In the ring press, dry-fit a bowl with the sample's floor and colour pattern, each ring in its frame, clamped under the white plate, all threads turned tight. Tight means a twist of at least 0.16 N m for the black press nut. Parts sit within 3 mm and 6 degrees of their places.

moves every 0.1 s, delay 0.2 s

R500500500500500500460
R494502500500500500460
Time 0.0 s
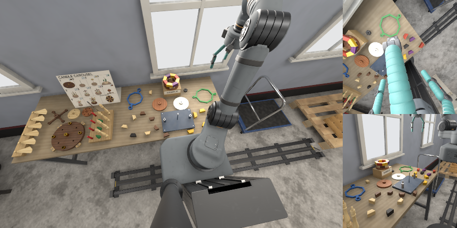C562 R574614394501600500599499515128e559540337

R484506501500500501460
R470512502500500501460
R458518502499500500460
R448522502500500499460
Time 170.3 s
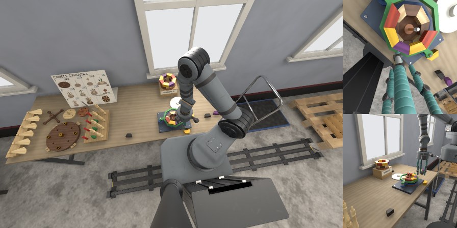C562 R518699336499600500482500598053e516566338

R519529492500496500500
R511526496
R506520498
R501510499
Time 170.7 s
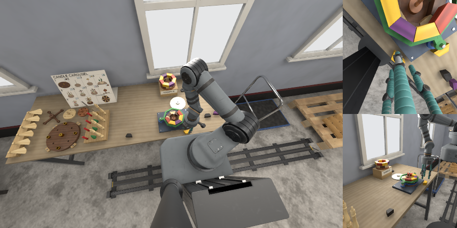C562 R529712332500600500476500597054e519580342

R500503500
Re524491473
Re525491473
hold
hold
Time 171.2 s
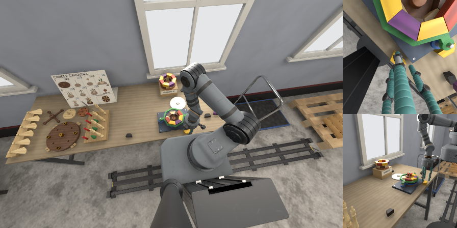C562 R530716331500600500476500597054e519586344

R496506500
R492513501
R494515501
R498513501
R500508500
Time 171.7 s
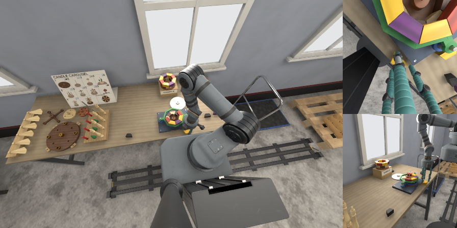C562 R528719332500600500476500597053e517589344

hold
hold
R501501500500499500460
R501501500500499500460
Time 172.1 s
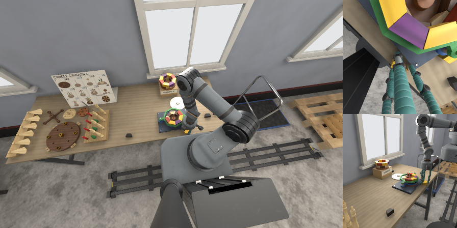C562 R527722332500600500476500597054e516592344

R500501499499500500460
R499501499499500500460
R499501499499500501460
R500501499499500501490
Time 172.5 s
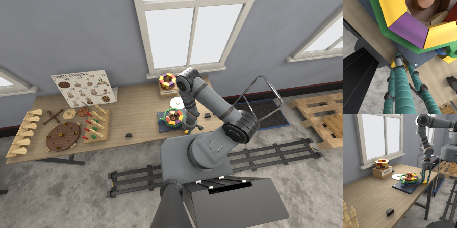C562 R528722332501600500476500597042e515592344

R500501500500500500490
R500501500500500500490
R500499500
R500491500
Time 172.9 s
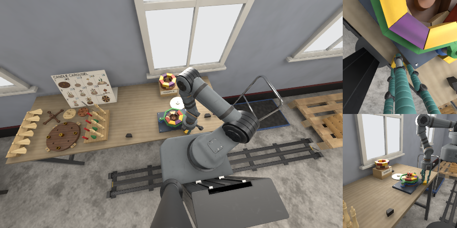C562 R528722332501600500476500597041e515592344

R500480501499502500500
R498471503500504500500e511466491
R496466506500505500500e519458484
R494465510500507500500
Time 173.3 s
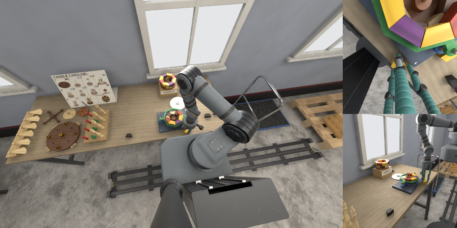C562 R528718332500600500477500597040e517587344

R491467515499508500500e515464492
R488471521499509500500
R485474526500509500500
R483478530500510500500
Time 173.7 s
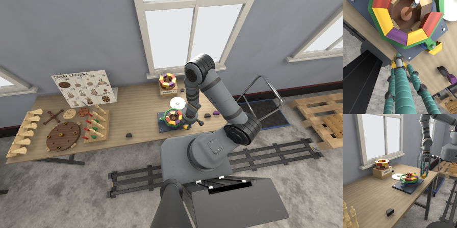C562 R525703337500600500486500599040e524570338

R480481533500511500500
R478486537500512500500
R478491539501511500500e499501511
R478498539501510500500e494507514
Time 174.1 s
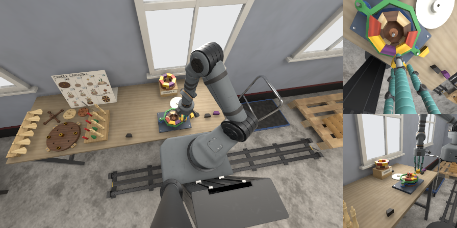C562 R518693349500600499502501600040e527562340

R479503537501509500500
R482509532501507500500
R485514525501505501500
R491517516501503501500
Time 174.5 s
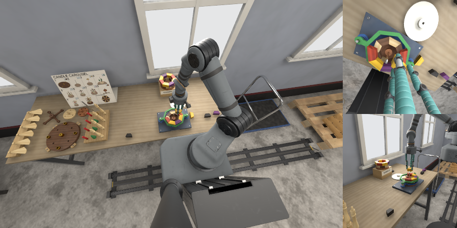C562 R509690366500600499517501598040e524563347

R496516508501502500500
R498510503
hold
hold
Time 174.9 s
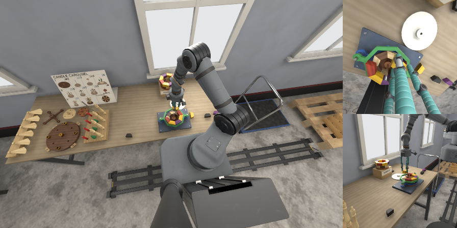C562 R505696373500600499523501597040e520571353

hold
hold
hold
R500501500
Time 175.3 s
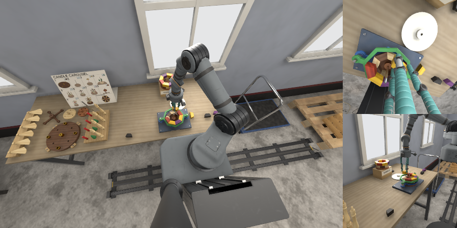C562 R504698374500600500523500597040e520571353

R500502499
R500503498
R500504498
R500505499
R500505500
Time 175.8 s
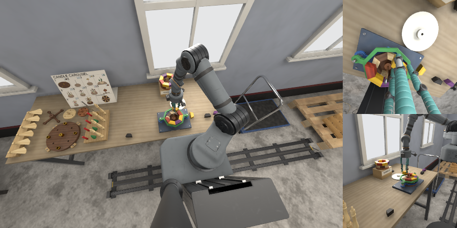C562 R504699373500600500523500597040e520572353

R500505501
R500504501
R500504500
R500505499
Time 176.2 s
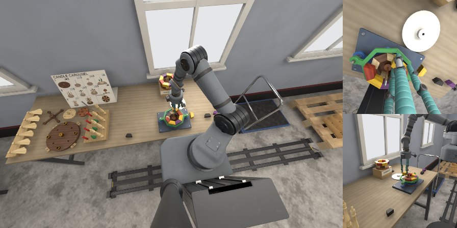C562 R504701373500600500523500597040e519574354

R500505500
R500504500
R500503500
R501504501
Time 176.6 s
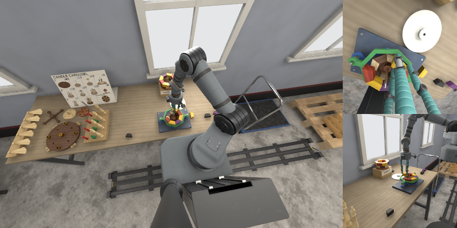C562 R504703373500600500523500597040e519575355

R501504501
R502505501
R502505502
R501504501
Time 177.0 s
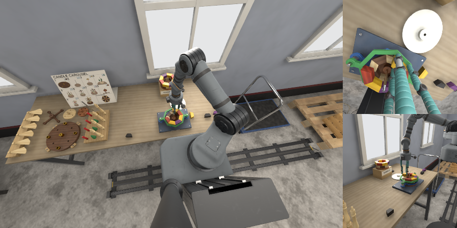C562 R504705374500600500523500597040e518577355

R500503500
hold
hold
R500500500
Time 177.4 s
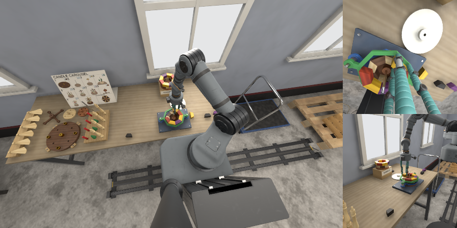C562 R505706374501600500523500597040e518578356

hold
hold
hold
R500500500500500500510
hold
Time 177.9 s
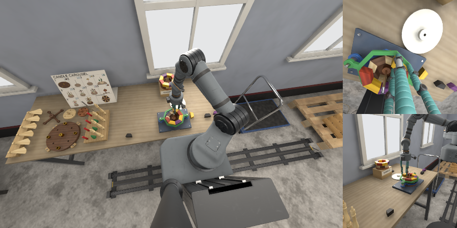C562 R505706374500600500523500597040e518578356

hold
hold
hold
hold
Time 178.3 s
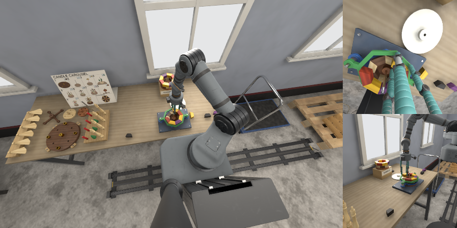C562 R505706374500600500523500597051e518578356

R500497500
R501490500
R504484499
R511480498500501500500
R521480497500502500503
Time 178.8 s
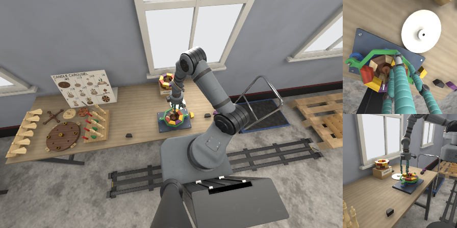C562 R505703374500600500523500597051e519576355

R531483496500503500500
R538489495499504500500
R541496494499505500500
R541503494500505500500
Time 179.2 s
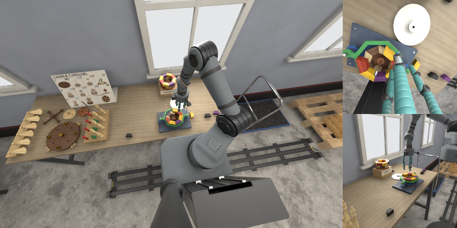C562 R516695372500600500526500596054e527568353

R539510494500505500500
R534515495500505500500
R527520497500504499500
R520525497500503499500
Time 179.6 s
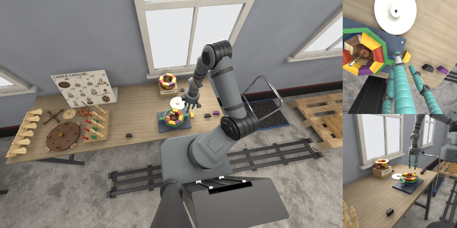C562 R533698370499600500534500594054e540567353

R514530498500502500500
R509531499500502500500
R504526499
R501518499
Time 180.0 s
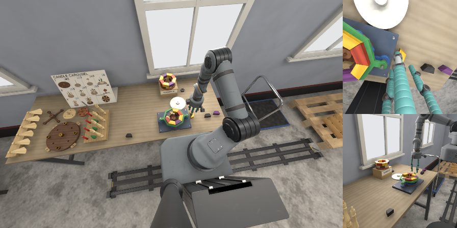C562 R541707369500600500537500593054e545576357

R500509500
hold
hold
R497507501500501500500
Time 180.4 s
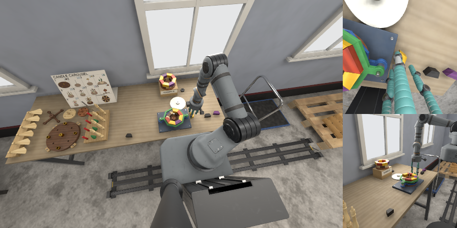C562 R542716369500600500538500592054e545584359

R494514503500502500500
R496515502
R499511501
R500506500
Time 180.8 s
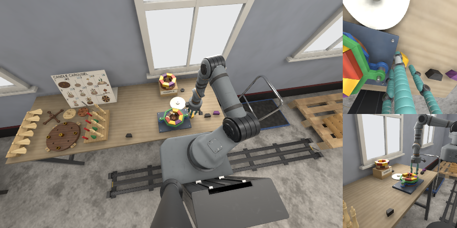C562 R541719369500600500540500592054e544587360

Re506504487
hold
R501502499500500500460
R500502500500500500460
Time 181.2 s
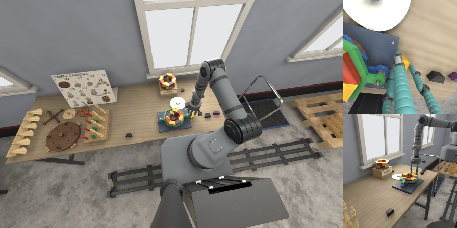C562 R540722370500600500540500592053e544590359

R500502500499500500490
R501502499499500500460
R502502497500500499460e501501499
R502502497500500499460e499501500
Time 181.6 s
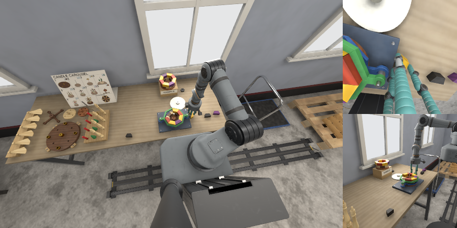C562 R540721370499600500540500592044e545590358

R501502498499500499490
R501502499499500500490
R501502499500500500490
hold
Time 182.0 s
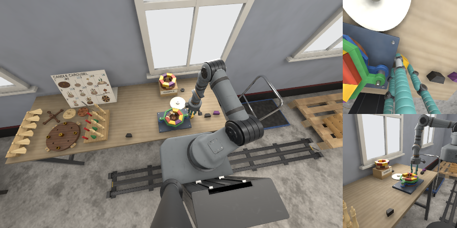C562 R540721370500600500540500592041e545590357

R501500499
R501492499
R500481500
R500469500
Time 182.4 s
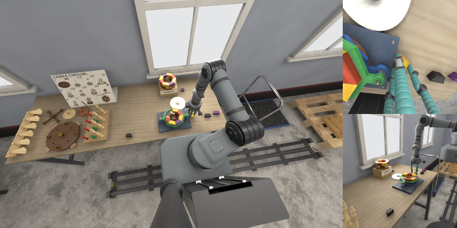C562 R540721369500600500540500592040e545590357

R500463500
R499467502
R497476505499501500500
R490481509499502500500
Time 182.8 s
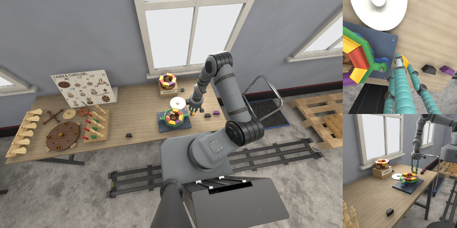C562 R540707370500600501540499592040e546579354

R481482512499503500500
R471483510500505499500
R463485507500506500500
R455487503500508500500
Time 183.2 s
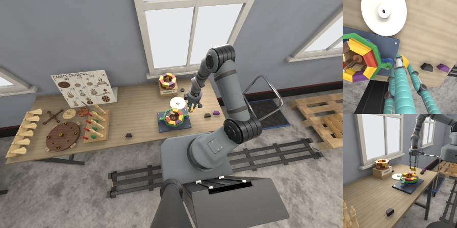C562 R534699373500600499543501590040e544571352

R450489499500509500500e469497492
R447493495500510500500
R447496491500510501500
R449499489500510501500
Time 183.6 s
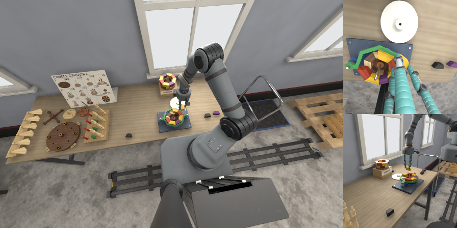C562 R514694374501600500554500584040e532569350

R452502487500509500500
R460506484500507500500
R469508482500504501500
R481509483500502501500
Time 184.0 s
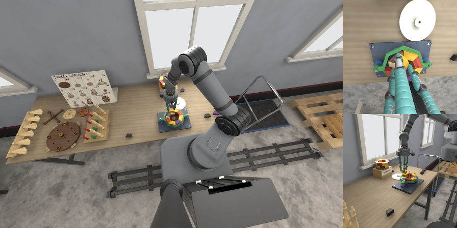C562 R495694370500600499565500576040e516570347

R492509485
R498507491500501500500
hold
R500500500
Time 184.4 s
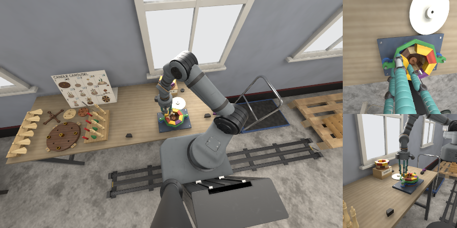C562 R485698362500600500568500573040e508573344

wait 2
R501500502
R503501503
R503503502
R501505501
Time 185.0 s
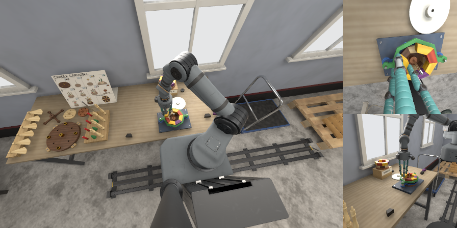C562 R485698362500600500569500573040e508574344

R500505500
R500505500
R500505500
R500504500
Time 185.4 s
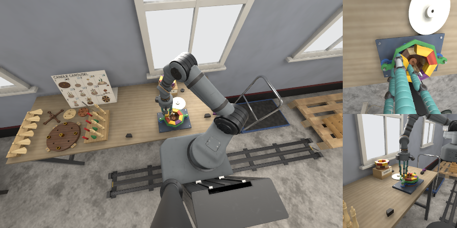C562 R486700363500600500569500573040e508575345

R500504500
R500505500
R500505500
R500504500
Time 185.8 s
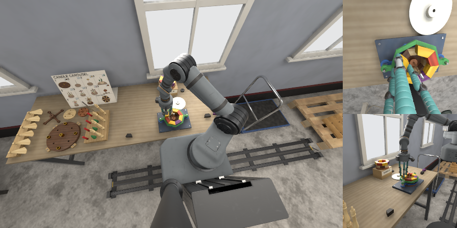C562 R486702363500600500569500573040e507577345

R499503500
R499504500
R498505499
R498505499
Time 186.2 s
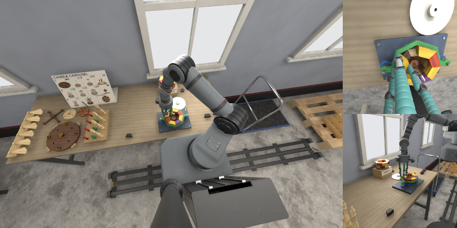C562 R486704363500600500569500573040e507578346

R499504500
R500503500
R500503500
hold
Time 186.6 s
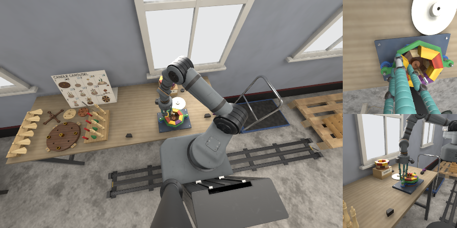C562 R485706363500600500569500573040e506580346

R500501500500500501500
Re503502499
R500501500500500500500
hold
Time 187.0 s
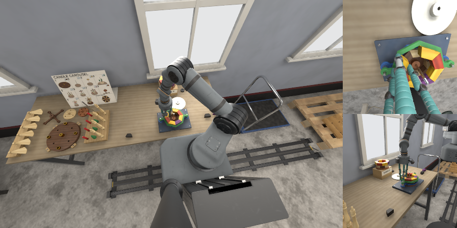C562 R485706363500600500569500573040e506580346

hold
R500501500500500500510
R500501500500500500509
hold
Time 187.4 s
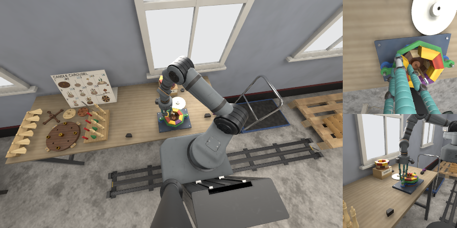C562 R485706363500600500569500572040e506580346

hold
hold
R500494501
R501487502
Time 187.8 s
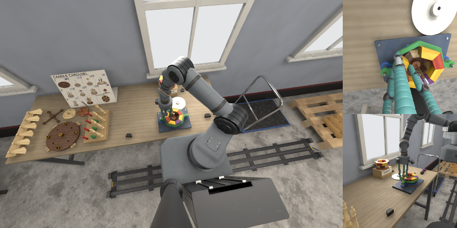C562 R485706363500600500569500572050e506580346

R506485506
R511487511500501500504
R520490513
R529492512500502500500
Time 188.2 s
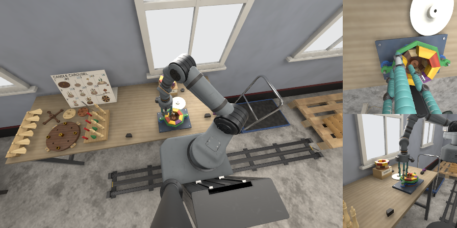C562 R486701364500600500569500573050e508576346

R540493512500503500500
R548494513500504500500
R555496512500504500500e541495506
R559498511500504500500e544497505
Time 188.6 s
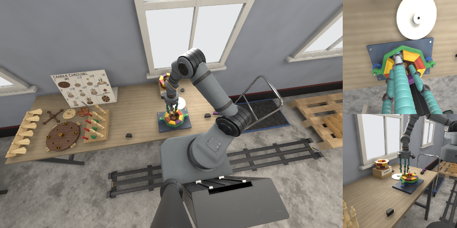C562 R499698369500600500571500570054e518572348

R561500509500505500500e544498506
R560502508500506499500e542500505
R560504507500506499500
R560504506500505500500
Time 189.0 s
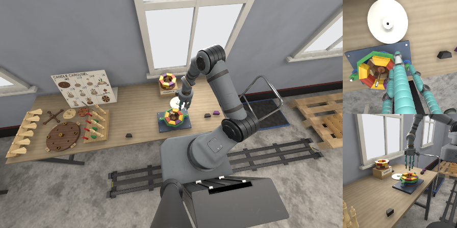C562 R524697374499600500575501566054e537571351

R561505505500505500500
R561507505500506499500
R560509504500506499500
R559510503500505499500
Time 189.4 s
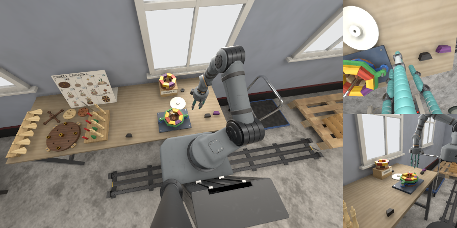C562 R551699377499600500581501559054e556572352

R556511501500504499500
R552513499500504500500
R546514498501504500500
R540515497501503499500e528517493
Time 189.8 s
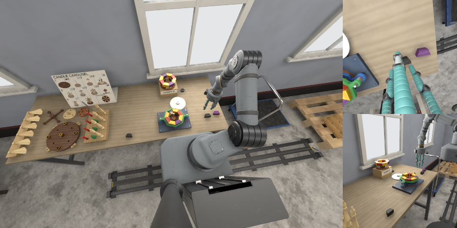C562 R577703378499600499585501553054e575577352

R533516495
R525517493500501499500
R516516492
R509515492
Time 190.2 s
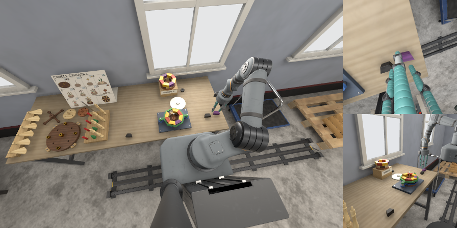C562 R595710376499600500587501549054e589584350

R504509496501501499500
hold
R500500500500500500500
hold
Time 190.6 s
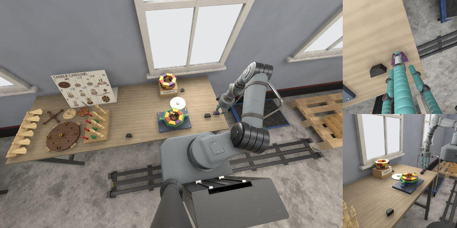C562 R600716373500600500588500548054e593589349

hold
R499507500
R498515500500499500500
R498516500
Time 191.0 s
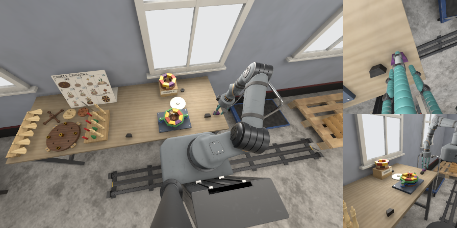C562 R600716373500600500588500548054e593589349

R500511501500500500460
R501505500501500500460
R500501499501500500460
R500500499500500500460
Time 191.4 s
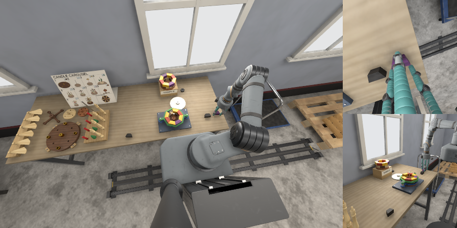C562 R599722373499600500587501549054e593594351

R500500500499500500460
R500500501500500500490
R500500500500500500490
R500500499500500500490
